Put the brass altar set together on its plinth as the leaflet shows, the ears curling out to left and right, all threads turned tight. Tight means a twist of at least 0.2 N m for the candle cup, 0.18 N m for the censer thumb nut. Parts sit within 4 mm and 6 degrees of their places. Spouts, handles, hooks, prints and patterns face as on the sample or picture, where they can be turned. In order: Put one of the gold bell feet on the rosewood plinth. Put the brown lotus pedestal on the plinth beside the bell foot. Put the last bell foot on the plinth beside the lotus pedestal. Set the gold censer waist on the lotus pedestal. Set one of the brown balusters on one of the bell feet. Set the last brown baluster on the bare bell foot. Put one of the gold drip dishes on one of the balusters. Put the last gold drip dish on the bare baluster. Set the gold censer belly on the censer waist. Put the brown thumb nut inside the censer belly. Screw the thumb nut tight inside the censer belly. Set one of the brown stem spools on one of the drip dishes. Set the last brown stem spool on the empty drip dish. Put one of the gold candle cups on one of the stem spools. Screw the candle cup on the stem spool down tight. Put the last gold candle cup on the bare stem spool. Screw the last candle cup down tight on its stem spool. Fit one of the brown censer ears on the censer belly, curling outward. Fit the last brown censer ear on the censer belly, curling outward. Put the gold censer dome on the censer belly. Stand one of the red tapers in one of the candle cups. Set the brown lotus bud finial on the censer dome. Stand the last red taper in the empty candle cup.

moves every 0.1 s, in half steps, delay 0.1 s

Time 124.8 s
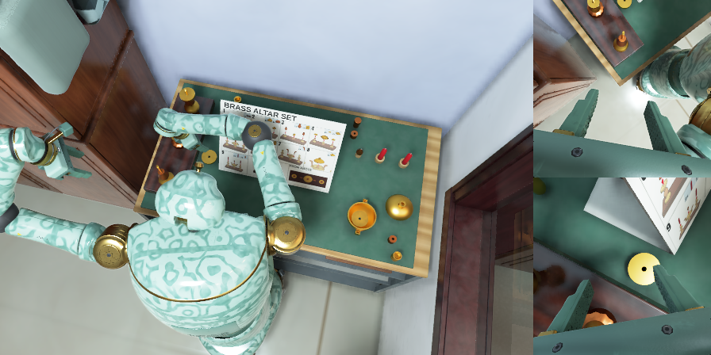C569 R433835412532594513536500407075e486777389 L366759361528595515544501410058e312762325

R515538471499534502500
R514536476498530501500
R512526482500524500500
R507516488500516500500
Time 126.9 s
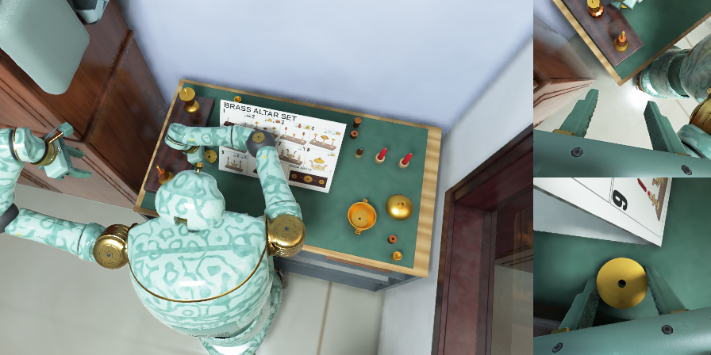C569 R437855406534594504511500401057e488792389 L366759361528595515544501410058e312762325

R500498500500500500490
R499498498500500500490
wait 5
R502484499
R499466498
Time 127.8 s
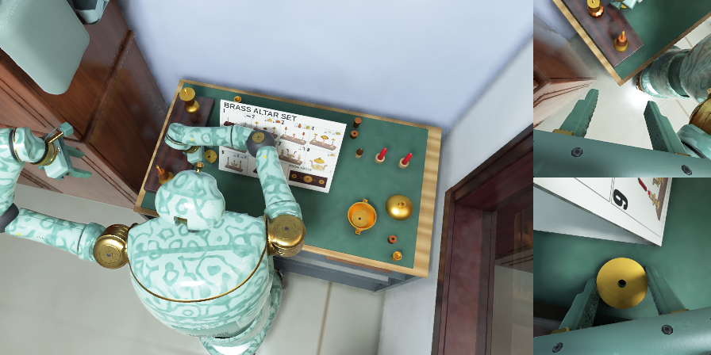C569 R437855406534594504511500401057e488792389 L366759361528595515544501410058e312762325

R495444495500492500500
R490430492500484500500
R485424489500474500500
R477426483500466500500
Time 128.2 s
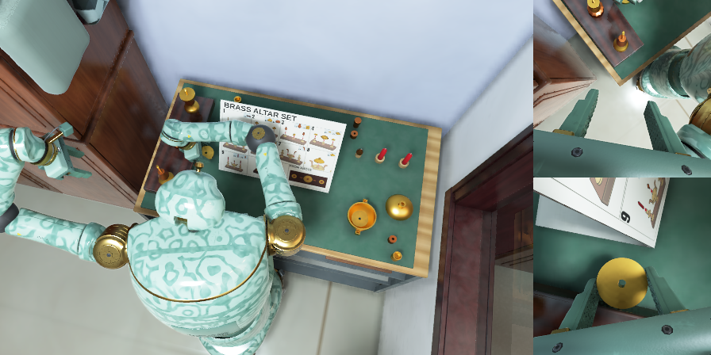C569 R435841405533594508523500403057e488781389 L366759361528595515544501410058e312762325

R472432480500464500500
R470436479500464500500
R468440479500462500500
R467444477500462500500
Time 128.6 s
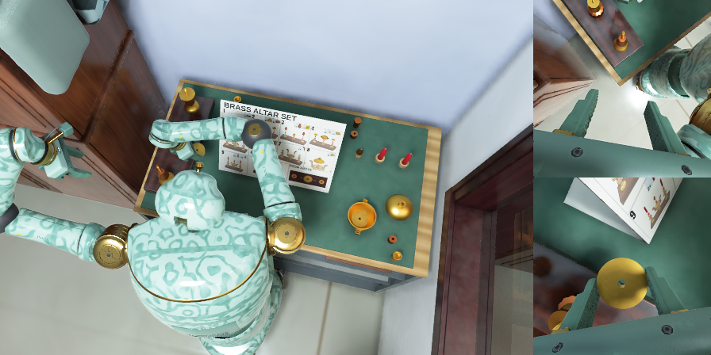C569 R429828401530594516546500411057e486772388 L366759361528595515544501410058e312762325

R465448476500464500500
R465452476500464500500
R465456476500462500500
R465458476500462500500
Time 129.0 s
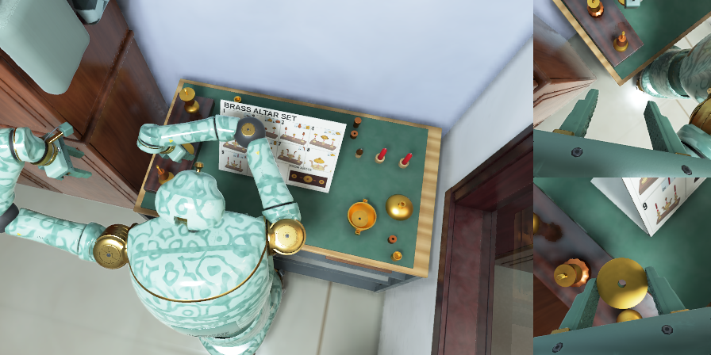C569 R422818396525594523569500428057e481764385 L366759361528595515544501410058e312762325

R467462476501462502500
R467466477501464502500
R469470477500464500500
R469474477500462500500
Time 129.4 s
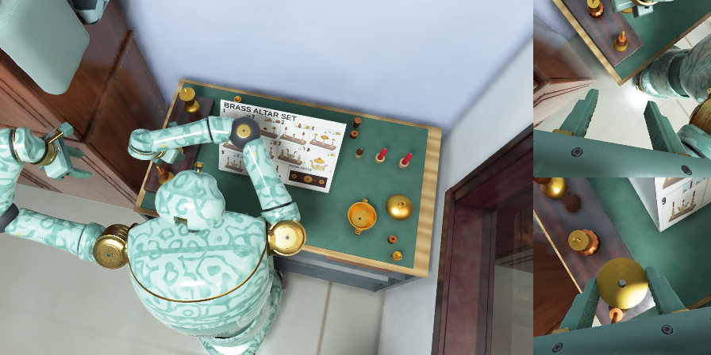C569 R414810391517594529586500450057e478758382 L366759361528595515544501410058e312762325

R469480477498462501500
R469488475500464500500
R462498475500466500500
R456506474501470502500
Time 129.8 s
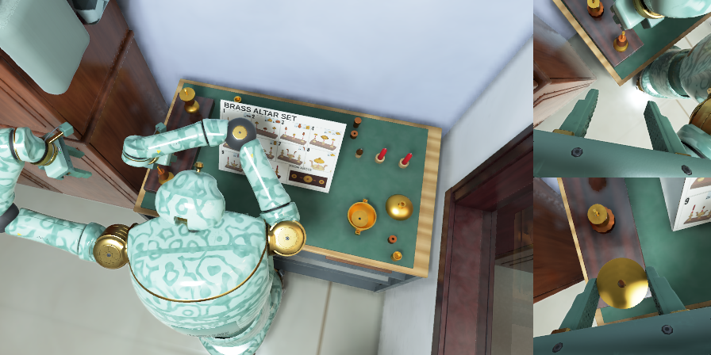C569 R406807385507594533598500479057e474755379 L366759361528595515544501410058e312762325

R461512479501478502500
R471512485502486499500
R485506491502492499500
hold
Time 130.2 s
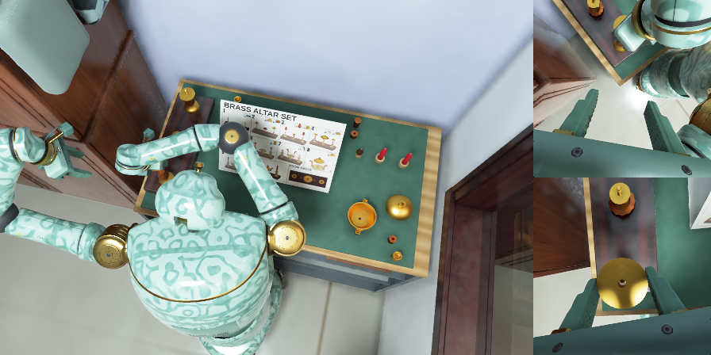C569 R399809382503594534600500491057e469757378 L366759361528595515544501410058e312762325

hold
hold
R499508498
R499516498
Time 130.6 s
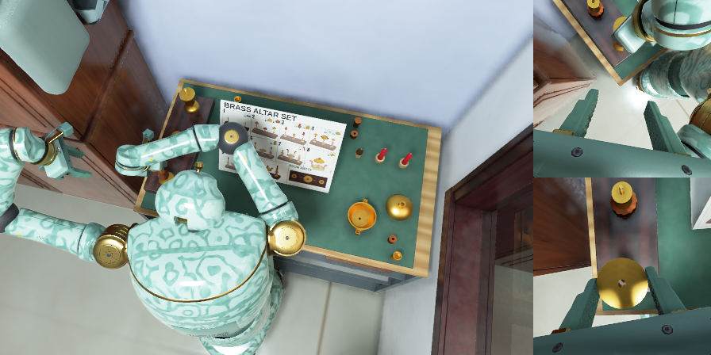C569 R399810382503594534600500491057e469757378 L366759361528595515544501410058e312762325

R501518498
R502518499
R500530500
R500542500
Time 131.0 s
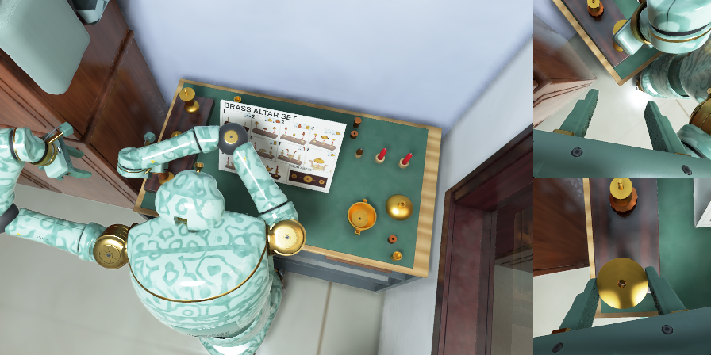C569 R399814382503594534600500491057e469759378 L366759361528595515544501410058e312762325

R501544498
R501542498
R499530498
R500518500
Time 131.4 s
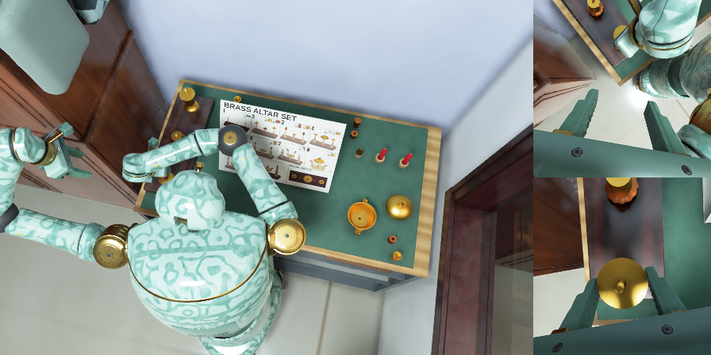C569 R399824382503594534600500491057e468765380 L366759361528595515544501410058e312762325

hold
R501500498
hold
hold
R500500500498500501519
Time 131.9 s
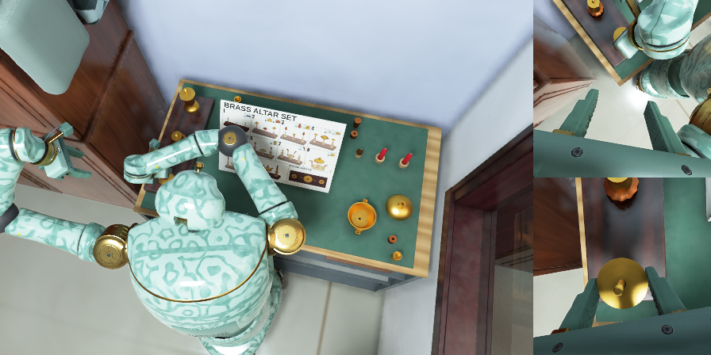C569 R399825382503594534600500491057e468766380 L366759361528595515544501410058e312762325

hold
R502500499500500500500
hold
hold
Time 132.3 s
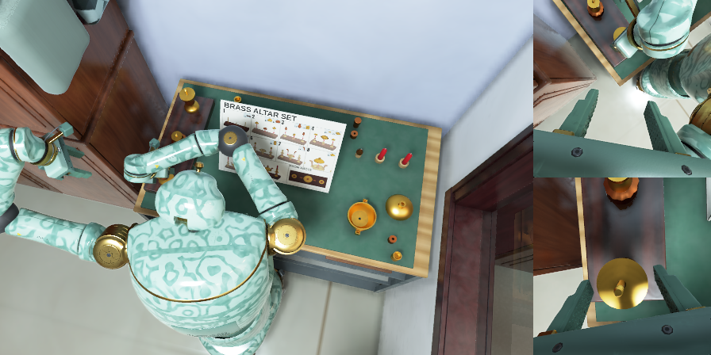C569 R399826382503594534600500491076e468767380 L366759361528595515544501410058e312762325

hold
R500482500500500500534
R502462499
R513440501
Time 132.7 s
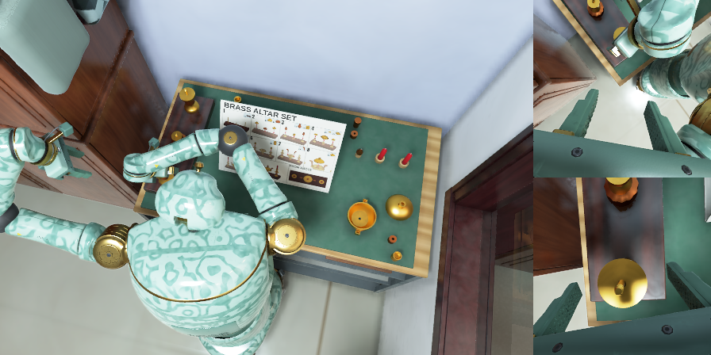C569 R399823382503594534600500491110e468766380 L366759361528595515544501410058e312762325

R528426503498498501500
R555426506496494499500e555462515
R579436510494492500500
R594452513492492500500
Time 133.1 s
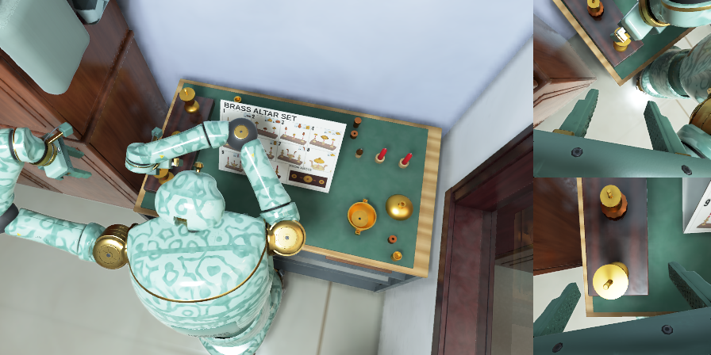C569 R408808383502595532600500494110e476757381 L366759360528595515544501410058e312762325

R600466511492492500500
R604476510491492498500
R608480509489492499500
R609486507489492499500
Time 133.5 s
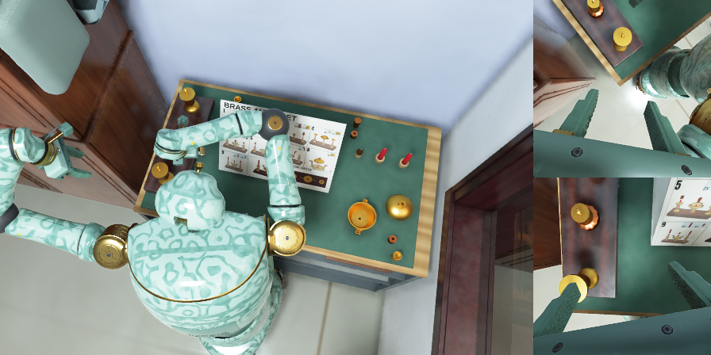C569 R430801386499596526600501501110e498754386 L366759361528595515544501410058e311762325

R609490505491490498500
R609494505491490498500
R611496504491492498500
R612498502491492496500
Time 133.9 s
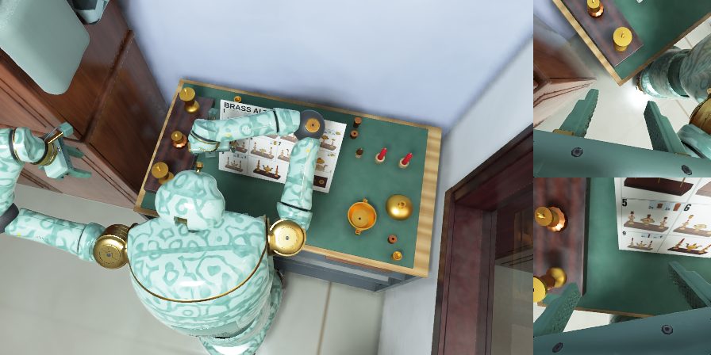C569 R453799387497598520600501508110e523754385 L366759361528595515544501410058e311762325

R612500500491492496500
R609502499491492498500
R609504499493492498500
R611506496493492498500
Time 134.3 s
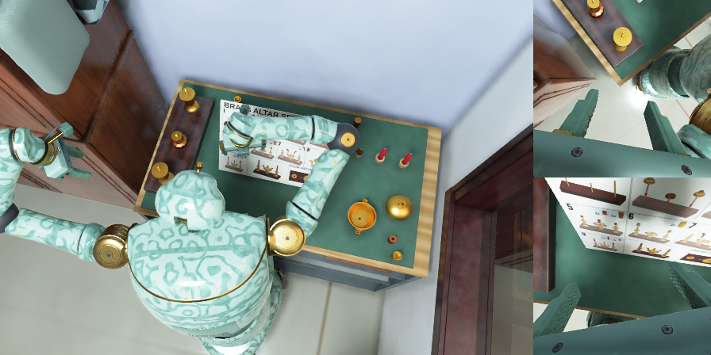C569 R480799388497599514599501515110e552759372 L366759361528595515544501410058e311762325

R610506494493492498500
R609508490493492498500
R610512488495492497500
R610514486497492497500
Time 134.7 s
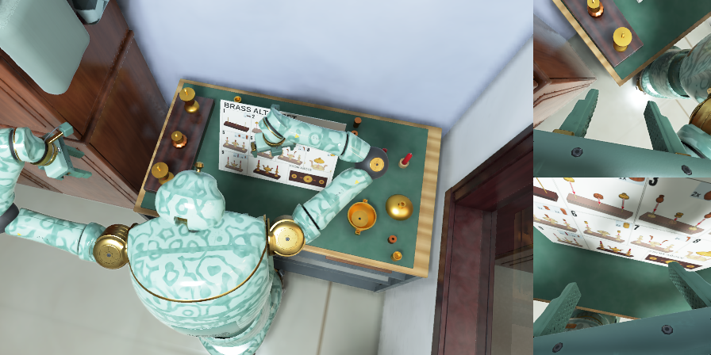C569 R500800386497599510598501520110e566762359 L366759361528595515544501410058e311762325

R609516482497494497500
R606518479498494499500
R605520475498494499500
R604524471499494498500
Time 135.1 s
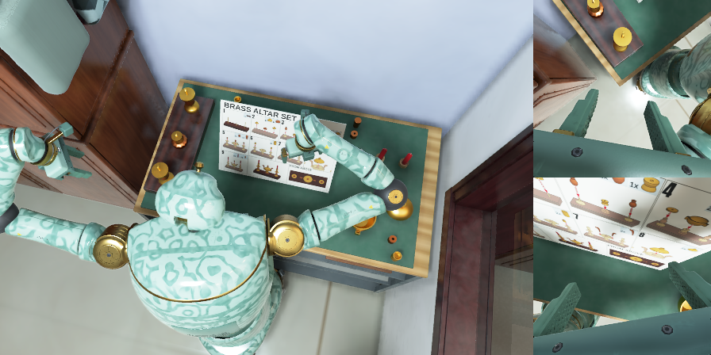C569 R524804383497600509597501525110e579771339 L366759361528595515544501410058e311762325

R601528468501494498500
R598534462504496499500
R595538459504496501500
R591542454506496500500
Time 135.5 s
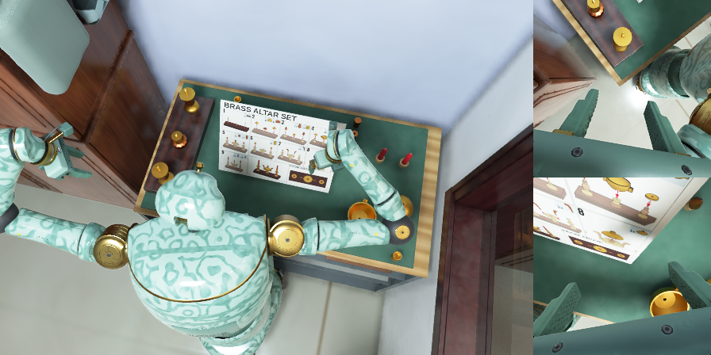C569 R545810375496599511596501529110e584782316 L366759361528595515544501410058e311762325

R586544451508496500500e484548391
R579548444509496502500e473550389
R571554440511496501500e461550388
R561558433513498503500e444554388
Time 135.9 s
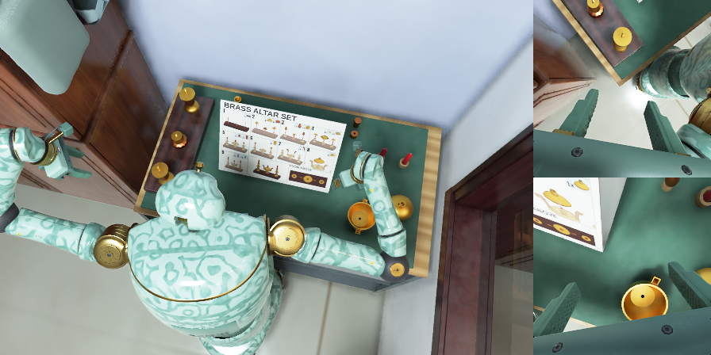C569 R563820365493598517595501533110e581793292 L366759361528595515544501410058e312762326

R550558429516498504500e433556393
R534556431516498504500
R523552436514500505500
R512538451511500503500
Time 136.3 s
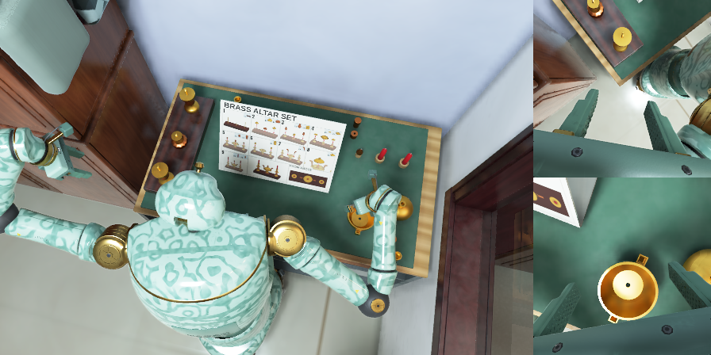C569 R572833350489595528594500534110e567804269 L366759360528595515544501410058e312762325

R507524469507500502500
R502510485
hold
R502500499
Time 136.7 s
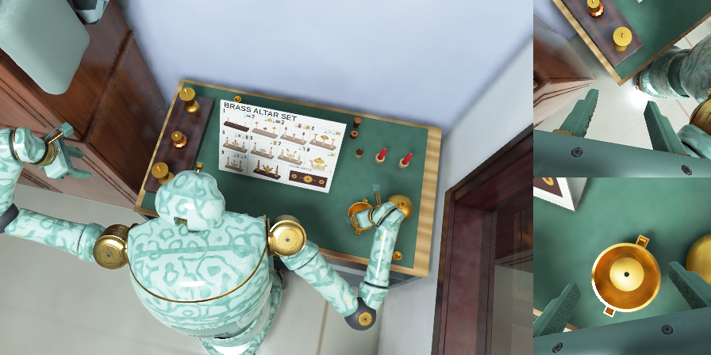C569 R574837344488594533594500534110e558808261 L366759360528595515544501410058e311762325

hold
R500502500
R500516500
R501530502e493498489
R501538502e498480484
